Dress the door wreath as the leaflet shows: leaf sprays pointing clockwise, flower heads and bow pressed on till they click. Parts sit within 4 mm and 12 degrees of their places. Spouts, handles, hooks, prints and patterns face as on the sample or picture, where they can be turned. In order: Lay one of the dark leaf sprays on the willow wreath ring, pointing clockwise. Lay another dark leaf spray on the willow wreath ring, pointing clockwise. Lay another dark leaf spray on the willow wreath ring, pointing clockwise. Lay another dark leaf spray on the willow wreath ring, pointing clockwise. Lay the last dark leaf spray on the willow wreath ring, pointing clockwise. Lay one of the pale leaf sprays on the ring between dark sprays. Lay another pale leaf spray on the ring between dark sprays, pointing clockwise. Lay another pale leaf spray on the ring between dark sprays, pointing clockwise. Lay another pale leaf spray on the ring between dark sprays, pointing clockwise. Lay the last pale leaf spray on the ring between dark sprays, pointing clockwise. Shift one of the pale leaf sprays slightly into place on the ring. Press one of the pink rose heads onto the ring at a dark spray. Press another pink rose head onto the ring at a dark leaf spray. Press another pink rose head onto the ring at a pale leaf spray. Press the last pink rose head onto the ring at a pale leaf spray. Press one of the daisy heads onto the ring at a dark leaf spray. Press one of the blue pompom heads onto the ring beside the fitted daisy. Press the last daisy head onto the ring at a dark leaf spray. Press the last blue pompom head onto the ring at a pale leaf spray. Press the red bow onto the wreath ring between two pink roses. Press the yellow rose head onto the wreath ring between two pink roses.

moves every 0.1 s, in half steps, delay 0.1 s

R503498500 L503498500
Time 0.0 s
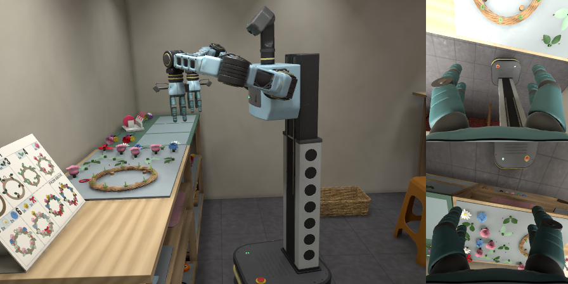C514 R476567684500600500517500401112t519434631i519566631m481566631r481434631e506505754 L464561601500600500483500599112t519566631i519434631m481434631r481566631e518518547

B503501505
B511503519
B521506538
R495502493 L495504493 B529508553
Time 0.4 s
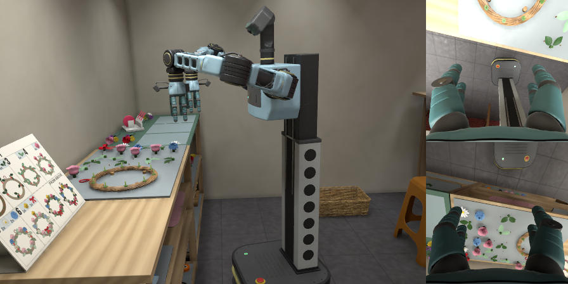C514 R473567680500600499520500402112t519434631i519566631m481566631r481434631e502505752 L464561597500600500480500598112t519566631i519434631m481434631r481566631e519518546

B534510562
B536511563
B533510559
B526507547
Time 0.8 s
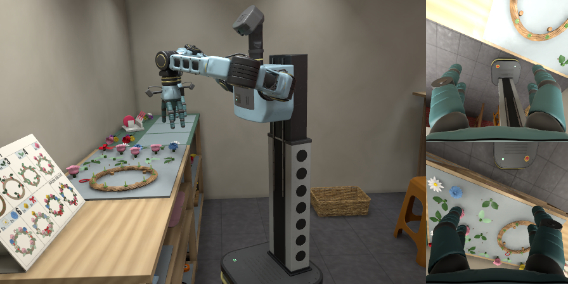C514 R455567653501600500537500407112t519434631i519566631m481566631r481434631e474505731 L461562569500600500463500593112t519566631i519434631m481434631r481566631e525518531

B516505531
B507502514
B507500513
B515499527
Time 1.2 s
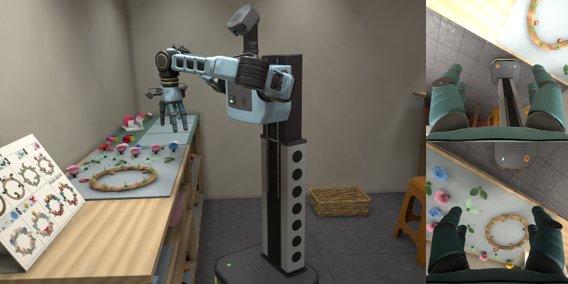C514 R451567641500600500545500410112t519434631i519566631m481566631r481434631e459505718 L464561558500600500455500589112t519566631i519434631m481434631r481566631e531518523

B526500546
B534500558
B538500564
B536500562
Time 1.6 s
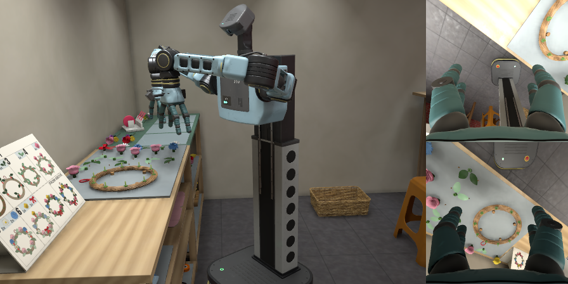C514 R441567622500600500557500418112t519434631i519566631m481566631r481434631e442505701 L465561542500600500443500582112t519566631i519434631m481434631r481566631e536518517

B531500554
B522500540
B512500521
hold
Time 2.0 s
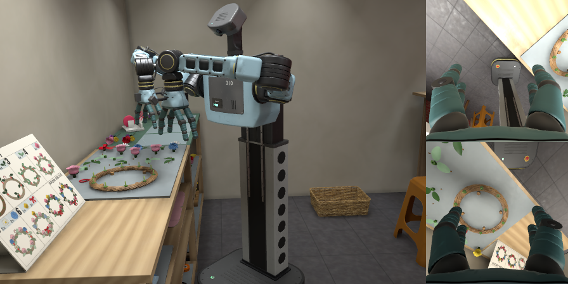C514 R435567600500600500568500426112t519434631i519566631m481566631r481434631e423505677 L470562524500600500432500573112t519566631i519434631m481434631r481566631e545518510

hold
hold
hold
hold
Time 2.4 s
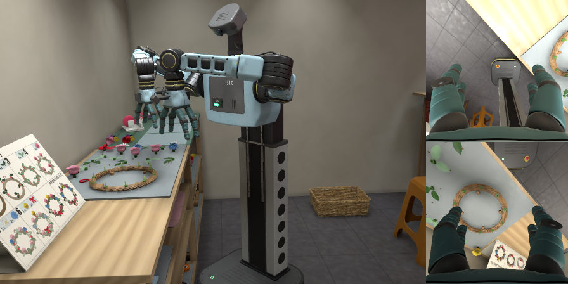C514 R435567601500600500568500427112t519434631i519566631m481566631r481434631e422505675 L471561525500600500432500573112t519566631i519434631m481434631r481566631e545518509

hold
hold
hold
hold
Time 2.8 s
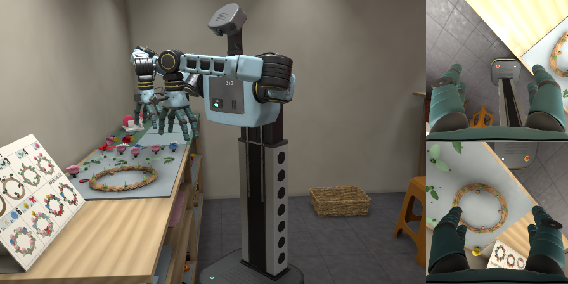C514 R435567600500600500568500427112t519434631i519566631m481566631r481434631e421505675 L471561524500600500432500573112t519566631i519434631m481434631r481566631e545518509

hold
hold
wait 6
R499502504t500507500i500493500m500493500r500507500 L508500500
R493508510500498500500t500512500i500488500m500488500r500512500 L517504499
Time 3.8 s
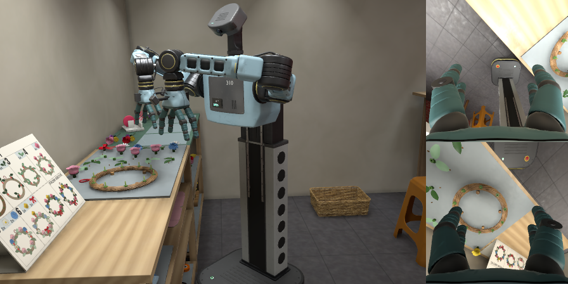C514 R435567600500600500568500427112t519434631i519566631m481566631r481434631e421505675 L471561524500600500432500573112t519566631i519434631m481434631r481566631e545518509

R478522528499494501500t500512500 L541510493
R463540547499488501500t500511500i500489500m500489500r500511500 L567516488
R443558570497484503500t500511500i500489500m500489500r500511500e494582578 L600522482
R430572585496480504500t500511496i500489498m500489498r500511498e502610593 L622528478
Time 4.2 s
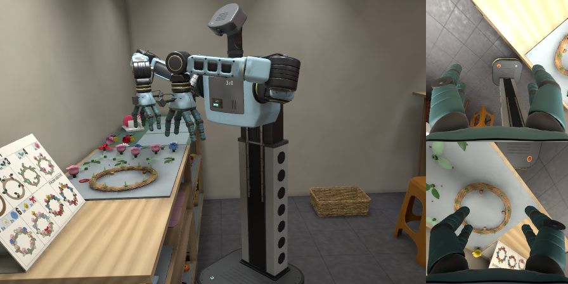C514 R430571605500600499571499429088t519449631i519553631m481553631r481447631e421508679 L477563523500600500432500573112t519566631i519434631m481434631r481566631e550519508

R420582595496478504500t500511490i500489493m500489493r500511493e517622604 L637532475
R417588602497478506500t500515484i500488487m500488487r500512487e534618603 L643534475
R414590605497478506500t500514484i500484483m500484483r500516483 L646534475
R413590607497476506500t500512487i500487485m500487485r500513485 L646534475
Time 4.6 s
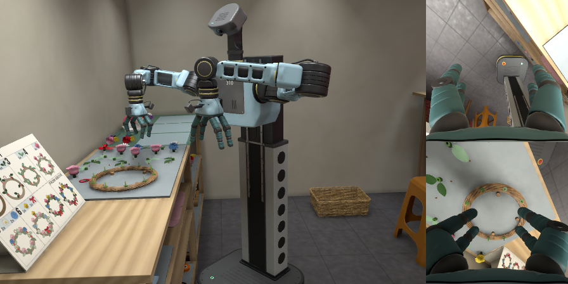C514 R417585619499600496579498439057t519465620i519539624m481539624r481461624e423527696 L499568518499600500432499573112t519566631i519434631m481434631r481566631e571524506

R411590606496476507500t500509492i500490489m500490489r500510489 L646534472
R413590607496476507500t500508496i500492493m500492493r500508493 L646534472
R414590605497476506500t500510498i500492496m500492496r500508496 L646534472
R415588604497478506500t500506500i500491498m500491498r500509498 L646534475
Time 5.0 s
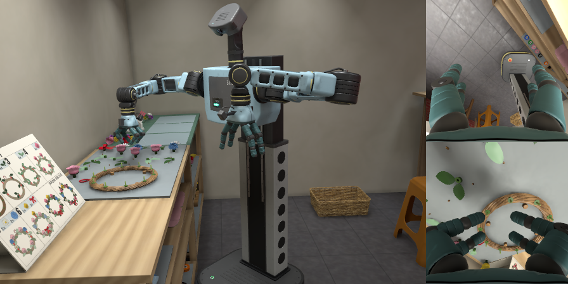C514 R403599636498600493587499450032t519477610i519526611m481526611r481474611e433540709 L522574514499600500432499573112t519566631i519434631m481434631r481566631e595532514

R425578593497480506500t500505500i500491499m500491499r500509499 L644534473e609550606
R435566579497484506500t500503500i500494499m500494499r500506499 L644534473
R455546556499488504500t500502499i500498499m500498499r500502499 L644534473
R471528536500492503500t500506496i500493495m500493495r500507495 L647536473e572524626
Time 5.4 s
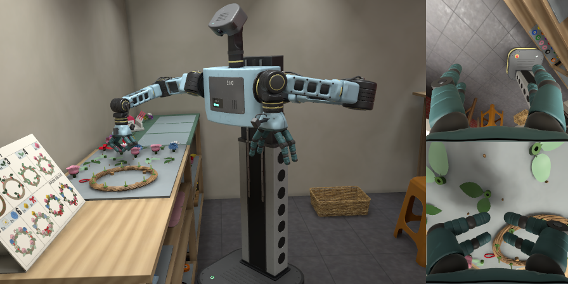C514 R391612650497599490592499460017t519484609i519517609m481517609r481483609e439543714 L545580509499600500432499573112t519566631i519434631m481434631r481566631e615540531

R487514518t500502498i500497498m500497498r500503498 L647536473e559512626
Rt500504497i500493496m500493496r500507496 L644534473
Rt500498502i500502502m500502502r500498502 L629530476e534488600
Ri500502503m500502503 L611524478e523480577
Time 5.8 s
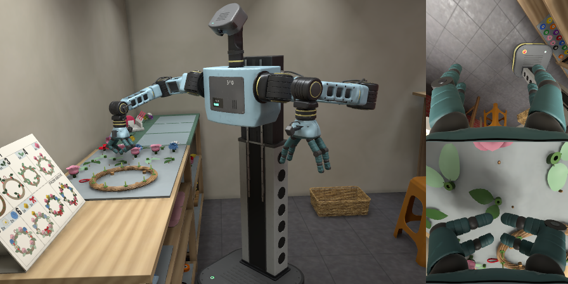C514 R388614653497599491593500462008t519487606i519512606m481512606r481488606e439543714 L568586505499600500432499573112t519566631i519434631m481434631r481566631e626543551

R500500500 L580516486
Rr500498502 L551510491
L525504496
hold
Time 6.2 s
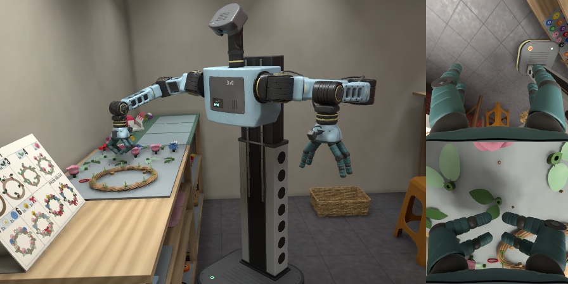C514 R388615653496599491593500462013t519485609i519515609m481515609r481485609e439543714 L581588503499600500432499573112t519566631i519434631m481434631r481566631e629541562

R500500500
hold
L500500500
hold
R500506500
R504518498499500501500
R504532498
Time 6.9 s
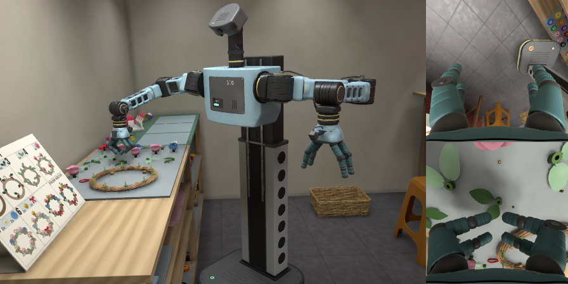C514 R388615653496599491593500462013t519485609i519515609m481515609r481485609e439543714 L582588502500600500432500573112t519566631i519434631m481434631r481566631e629541562

R504544498e487484494
R504546498
R504540498
R503530500
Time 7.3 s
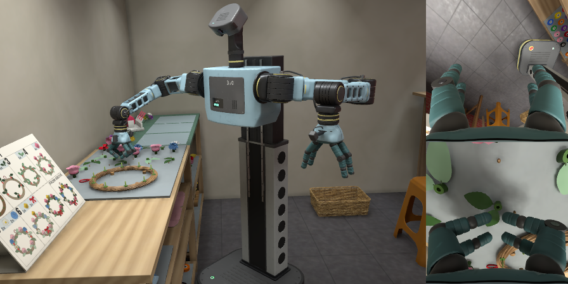C514 R388621653496599490593500462013t519485609i519515609m481515609r481485609e438541713 L582588502500600500432500573112t519566631i519434631m481434631r481566631e629541562

R501520501
R500514500t500505500i500495500m500495500r500505500
R500508500
Ri500495500m500495500r500505500
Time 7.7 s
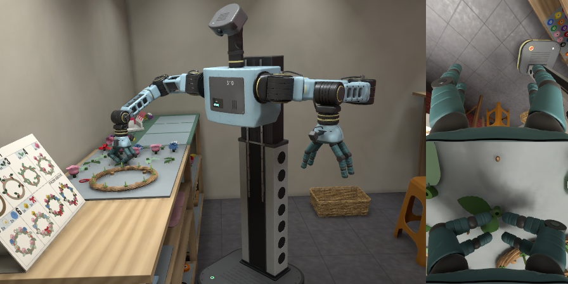C514 R389625653496599490593500462012t519486609i519514609m481514609r481485609e436541712 L582588502500600500432500573112t519566631i519434631m481434631r481566631e629541562

R501502501t500499500i500499500m500495500r500505500
Rt500499500m500495500r500505500
Rm500495500r500505500
Ri500499499m500500499r500501499
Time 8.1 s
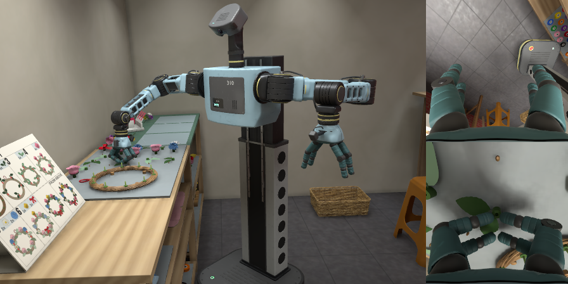C514 R389626653496599490593500462007t519488609i519511609m481508609r481491609e436541712 L582589502500600500432500573112t519566631i519434631m481434631r481566631e629541562

Rt500502499i500496498m500498498r500502498
Rt500503499m500497497r500503497
R500498500i500496498
R500496500i500496498
R500492500t500502499i500496498m500497498r500503498
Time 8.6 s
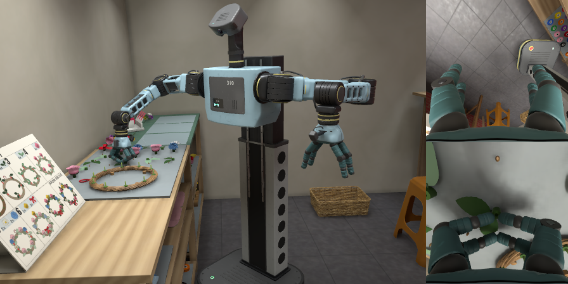C514 R389626653496599490593500462004t519489608i519510608m481506608r481493608e436541712 L582589502500600500432500573112t519566631i519434631m481434631r481566631e629541562

R500484500t500503498i500495497m500496497r500504497
R498466493500504500500m500495497
R495446479500510500500t500504497i500494496m500495496r500505496
R486430450500520500500i500493496m500494496
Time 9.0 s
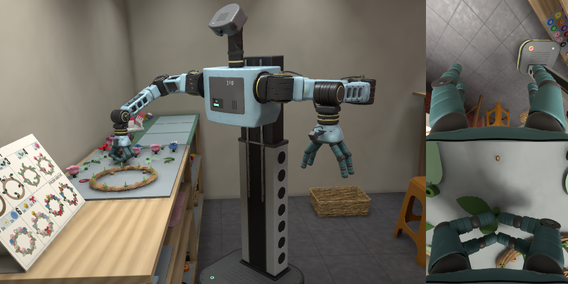C514 R388622652496599490592500461004t519489608i519509608m481506608r481494608e437541713 L581588502500600500432500573112t519566631i519434631m481434631r481566631e629541562

R478424419500532500500r500506496
R468436386500546500500
R461454363500556500500
R459474351499562499500
